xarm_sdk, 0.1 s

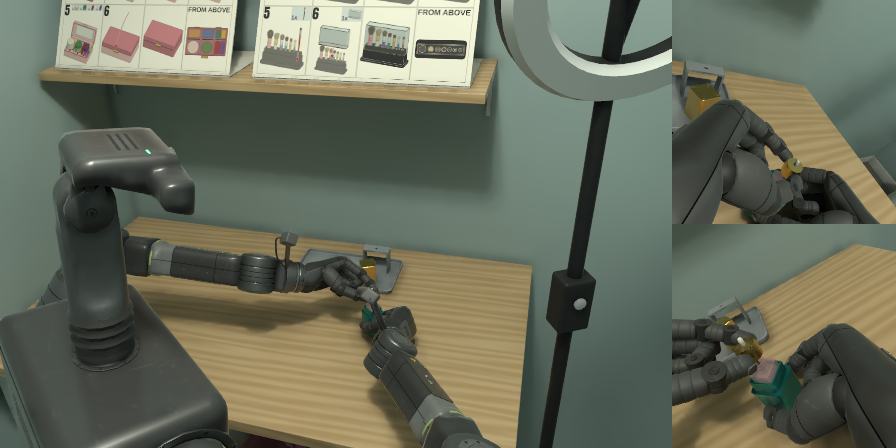R 559 197 829, 0 87 -50, 100 0 0, 16, tips 15 26 124, 15 69 125, 7 45 63, -10 43 55, -22 42 51. L 556 206 894, 44 -79 -42, -88 -48 -1, 6, tips 16 -31 124, 16 -61 126, 6 -44 66, -10 -42 60, -22 -40 54. Base. Camera -54 -581 1616, 49 72 -49, 81 -59 -5
right.set_servo_cartesian([559.1, 196.6, 828.6, -179.8, -59.9, 89.7])
right.set_gripper_position(143)
right.move_thumb(15.4, 25.9, 124.1)
right.move_index(15.2, 69.0, 124.9)
right.move_middle(6.5, 45.2, 62.9)
right.move_ring(-9.8, 42.7, 55.5)
right.move_little(-22.0, 41.5, 50.7)
left.set_servo_cartesian([556.3, 205.8, 894.0, -178.5, -64.9, -62.7])
left.set_gripper_position(56)
left.move_thumb(15.6, -31.4, 123.7)
left.move_index(16.1, -60.9, 125.8)
left.move_middle(6.3, -44.5, 66.1)
left.move_ring(-10.0, -41.7, 59.6)
left.move_little(-21.7, -40.2, 53.9)
base.move(0.0, 0.0, 0.0)

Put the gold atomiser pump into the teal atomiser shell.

right.set_servo_cartesian([559.1, 196.5, 826.7, -179.6, -59.8, 89.5])
right.set_gripper_position(6)
right.move_thumb(15.6, 46.2, 118.1)
right.move_index(18.0, 48.1, 118.8)
right.move_middle(6.6, 44.5, 62.6)
right.move_ring(-9.9, 42.9, 55.1)
right.move_little(-21.7, 41.5, 50.7)
left.set_servo_cartesian([556.9, 205.3, 889.6, -180.4, -65.0, -61.0])
left.set_gripper_position(0)
left.move_thumb(16.4, -36.9, 122.5)
left.move_index(16.5, -55.0, 123.8)
left.move_middle(6.0, -44.6, 65.6)
left.move_ring(-10.0, -41.8, 59.8)
left.move_little(-21.4, -40.2, 53.9)
base.move(0.2, 0.0, 0.0)
